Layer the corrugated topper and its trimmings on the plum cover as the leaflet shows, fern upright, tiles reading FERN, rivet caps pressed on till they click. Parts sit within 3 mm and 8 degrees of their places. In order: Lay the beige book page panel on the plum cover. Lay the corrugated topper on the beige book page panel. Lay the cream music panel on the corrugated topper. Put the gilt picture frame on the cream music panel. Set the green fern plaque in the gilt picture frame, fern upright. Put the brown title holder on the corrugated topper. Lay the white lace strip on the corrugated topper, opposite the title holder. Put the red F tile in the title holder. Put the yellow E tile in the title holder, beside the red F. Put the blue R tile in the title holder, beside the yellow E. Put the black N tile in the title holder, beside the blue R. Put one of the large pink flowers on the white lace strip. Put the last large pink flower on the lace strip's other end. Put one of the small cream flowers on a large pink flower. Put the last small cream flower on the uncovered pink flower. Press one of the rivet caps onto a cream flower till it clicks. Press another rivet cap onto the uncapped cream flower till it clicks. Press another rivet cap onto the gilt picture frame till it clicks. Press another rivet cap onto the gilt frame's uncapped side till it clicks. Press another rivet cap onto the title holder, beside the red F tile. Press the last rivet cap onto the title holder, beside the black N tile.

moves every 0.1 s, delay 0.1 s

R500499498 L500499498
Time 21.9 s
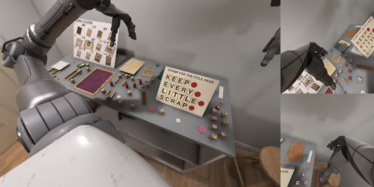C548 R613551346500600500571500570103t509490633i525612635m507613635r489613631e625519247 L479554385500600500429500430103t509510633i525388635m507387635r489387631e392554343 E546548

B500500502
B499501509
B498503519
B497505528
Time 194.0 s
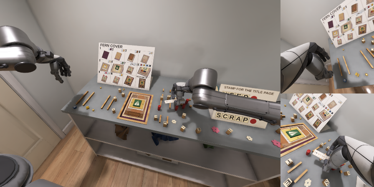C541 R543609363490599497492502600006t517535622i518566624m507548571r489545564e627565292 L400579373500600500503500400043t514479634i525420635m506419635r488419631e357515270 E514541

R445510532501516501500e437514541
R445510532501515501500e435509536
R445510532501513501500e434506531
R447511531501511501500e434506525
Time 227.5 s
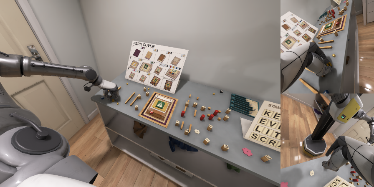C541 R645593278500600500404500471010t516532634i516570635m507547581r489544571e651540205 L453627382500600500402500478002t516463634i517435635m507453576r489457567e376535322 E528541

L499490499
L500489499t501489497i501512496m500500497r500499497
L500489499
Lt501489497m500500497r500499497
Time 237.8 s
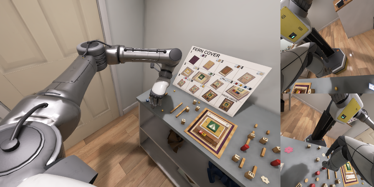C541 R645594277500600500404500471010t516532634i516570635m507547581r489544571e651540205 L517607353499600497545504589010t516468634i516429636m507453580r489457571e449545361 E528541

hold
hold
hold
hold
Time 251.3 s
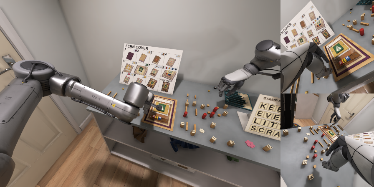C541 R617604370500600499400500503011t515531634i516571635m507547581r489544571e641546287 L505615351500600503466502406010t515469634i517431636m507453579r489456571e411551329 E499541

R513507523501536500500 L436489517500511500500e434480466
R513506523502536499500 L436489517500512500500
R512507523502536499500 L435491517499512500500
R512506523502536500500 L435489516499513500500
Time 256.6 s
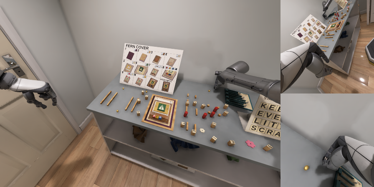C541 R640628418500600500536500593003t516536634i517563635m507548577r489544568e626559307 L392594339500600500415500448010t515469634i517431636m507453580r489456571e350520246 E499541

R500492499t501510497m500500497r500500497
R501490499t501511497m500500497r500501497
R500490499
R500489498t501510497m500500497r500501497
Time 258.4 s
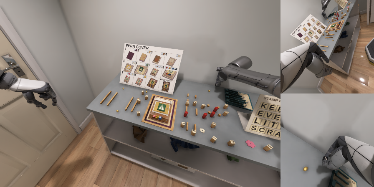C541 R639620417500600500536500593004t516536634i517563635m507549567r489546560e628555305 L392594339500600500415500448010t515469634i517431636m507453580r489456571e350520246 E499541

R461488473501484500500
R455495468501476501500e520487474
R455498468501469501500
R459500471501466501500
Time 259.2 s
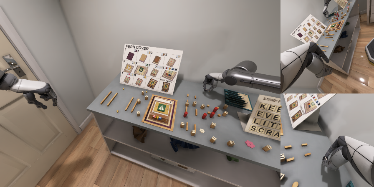C541 R607616396499600505462495592004t516536634i517563635m507549567r489546560e641546289 L392595339500600500415500448010t515469634i517431636m507453580r489456571e350520247 E499541

R468499477501465503500
R468499478501465503500
R468500479500465503500
R469500479500465503500e492512515
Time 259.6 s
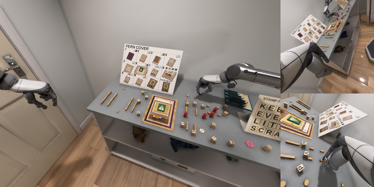C541 R594616387495600506422492563004t516536634i517563635m507549567r489546560e641547288 L392595339500600500415500448010t515469634i517431636m507453580r489456571e350520247 E499541

R470499479500465503500
R469499479500465503500
R469499480499465502500
R469500480499465502500
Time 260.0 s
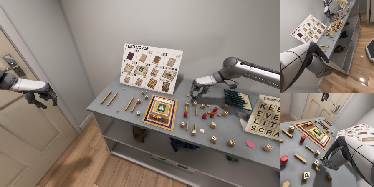C541 R581616378490599503402489518004t516536634i517563635m507549567r489546560e638552293 L392595339500600500415500448010t515469634i517431636m507453580r489456571e350520247 E499541

R468500480499465503500
R467500479498465503500e476510528
R466499478498465502500e473507530
R465499478498465502500e472508528
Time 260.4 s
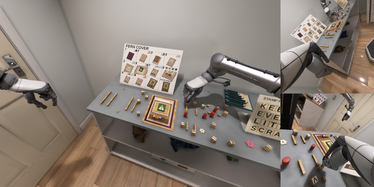C541 R568616370487599496406486469004t516536634i517563635m507549567r489546560e631557303 L392595339500600500415500448010t515469634i517431636m507453580r489456571e350520247 E499541

R464499477498465502500e470509528
R462500475498465502500e468509528
R459499474498466501500
R455499471497466501500
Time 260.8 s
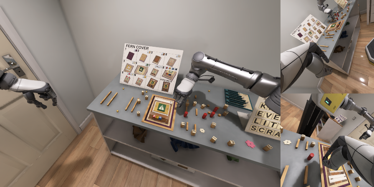C541 R551616358489599487437483424004t516536634i517563635m507549567r489546560e617560315 L392594339500600500415500448010t515469634i517431636m507453580r489456571e350520246 E499541

R453500470497468501500
R457503472498478501500
R465506476499490500500e480505511
R478509483e488505506
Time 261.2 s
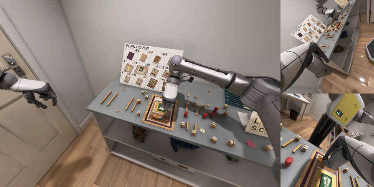C541 R535616348494598482464481409004t516536634i517563635m507549567r489546560e607563322 L393595339500600500415500448010t515469634i517431636m507453580r489456571e350520246 E499541

R491511491
R497509497500500501500
R499504499
R500500499
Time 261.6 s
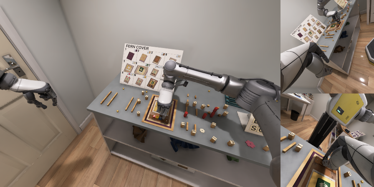C541 R530621344494598482465481408004t516536634i517563635m507549567r489546560e604565323 L393595339500600500415500448010t515469634i517431636m507453580r489456571e350520246 E499541

hold
hold
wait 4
R502500499
hold
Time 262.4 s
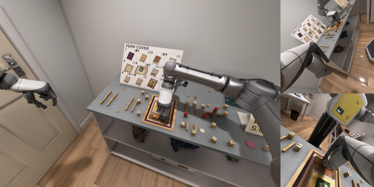C541 R530621344494598482465481408004t516536634i517563635m507549567r489546560e604565323 L393595339500600500415500448010t515469634i517431636m507453580r489456571e350520247 E499541

hold
Rt502511497i501490497
R501499499
R501500499
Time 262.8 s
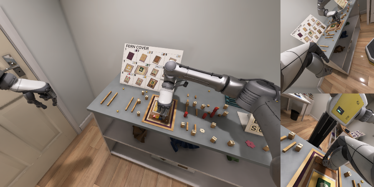C541 R531621344494598482465481408004t516536634i517564635m507549567r489546560e604566323 L393595339500600500415500448010t515469634i517431636m507453580r489456571e350520247 E499541

R501503499
R501507499
R501507500
R500505500
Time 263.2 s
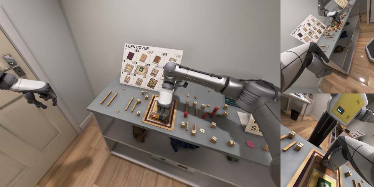C541 R531622344494598482465481408003t516537634i517564635m507549567r489546560e604566323 L393595339500600500415500448010t515469634i517431636m507453580r489456571e350520247 E499541

R499504500
R500504499
hold
R501501499
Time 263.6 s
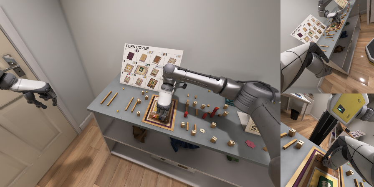C541 R530625345494598482465481408003t516537634i517564635m507549567r489546560e603568323 L393595339500600500415500448010t515469634i517431636m507453580r489456571e350520247 E499541

R501500500
R501500501
R501499501502500499500
R501499499504500498500
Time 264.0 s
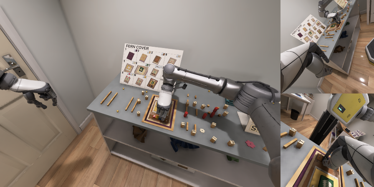C541 R531625345494598482465481408003t516537634i517564635m507549567r489546560e603568323 L393595339500600500415500448010t515469634i517431636m507453580r489456571e350520247 E499541

R500499497508500497500
R500500496510500497500
R500500496510500497500
R500500496508500498500
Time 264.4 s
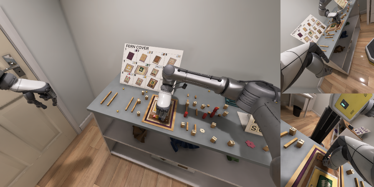C541 R530625345497600492464491407003t516537634i517564635m507549567r489546560e605566322 L393595339500600500415500448010t515469634i517431636m507453580r489456571e350520247 E499541

R501499497505500498500
R502499498
hold
hold
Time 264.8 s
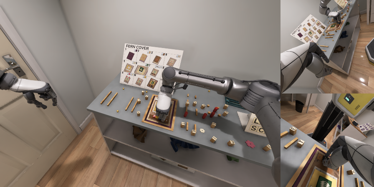C541 R531625345501600500464500407003t516537634i517564635m507549567r489546560e606565322 L393595339500600500415500448010t515469634i517431636m507453580r489456571e350520247 E499541

hold
Rt501505499i501494499
Rt500501500i500499500
Rt500499500i500501500
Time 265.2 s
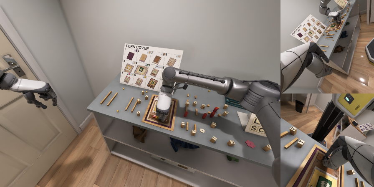C541 R531625345500600499464500407004t516536634i517565636m507549567r489546560e606565322 L393595339500600500415500448010t515469634i517431636m507453580r489456571e350520247 E499541

hold
Rt500499500i500501500
hold
Rt500497499i500503499
hold
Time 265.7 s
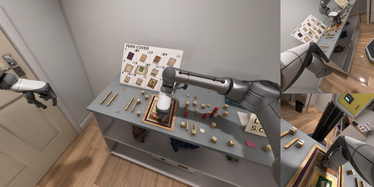C541 R531625345500600499464500407006t516535634i517566636m507549567r489546560e606565322 L393595339500600500415500448010t515469634i517431636m507453580r489456571e350520247 E499541

Rt500498500m500500502r500499503
Rm500496505r500499506
R501498499m500499506r500499506
R501496499m500498505r500499506
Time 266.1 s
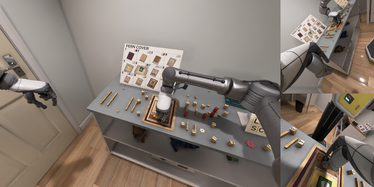C541 R531625345500600499464500407010t516532634i517569635m507547570r489545564e606565322 L393595339500600500415500448010t515469634i517431636m507453580r489456571e350520247 E499541

R501492499m499501507r500499505
R501489499
R501487499t500499500r500499502
R501486499m500500502e501490501
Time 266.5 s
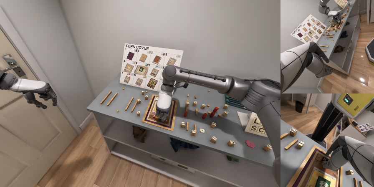C541 R531623345500600499464500407009t516532634i517569635m507546578r489544570e607564322 L393595339500600500415500448010t515469634i517431636m507453580r489456571e350520247 E499541

R501484499m500500502
R501482499
R500484499
hold
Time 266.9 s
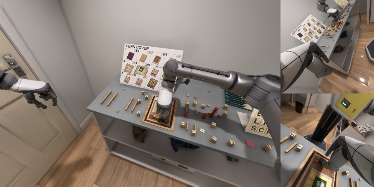C541 R531616345500600500464500407010t515531634i517569635m507547580r489543571e607560322 L393595339500600500415500448010t515469634i517431636m507453580r489456571e350520247 E499541

R501498499
hold
hold
E492500
E468500
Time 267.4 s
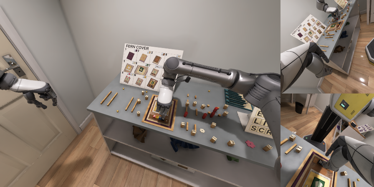C541 R531614344500600499464500407010t515531634i517569635m507547580r489543571e607559322 L393595339500600500415500448010t515469634i517431636m507453580r489456571e350520247 E499541

E435500
E405500
E391500
E397500
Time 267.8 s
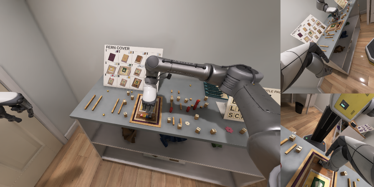C541 R506614348501600499484500401010t515531634i517569635m507547580r489543571e586559343 L372595314500600500427500432010t515469634i517431636m507453580r489456571e350520215 E487541

E423500
hold
hold
hold
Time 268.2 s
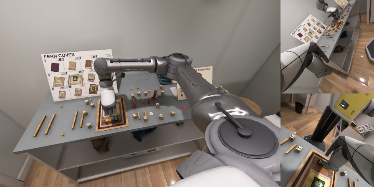C541 R463614343501600500521499402010t515531634i517569635m507547580r489543571e540559366 L351595263500600500456500410010t515469634i517431636m507453580r489456571e365520163 E466541

hold
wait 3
Rt500499501i499502501
Rt498491503i498513503
Rt496476502i499527502
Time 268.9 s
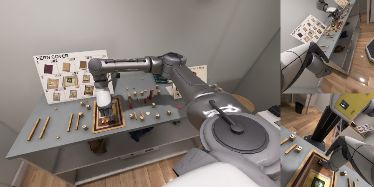C541 R461614342501600500523500403011t515531634i517570635m507547580r489543571e537559367 L350595260500600500459500409010t515469634i517431636m507453580r489456571e367520160 E465541

Rt495466499i500533499
Rt495469496i501528496
Ri501516497
Rt499492498
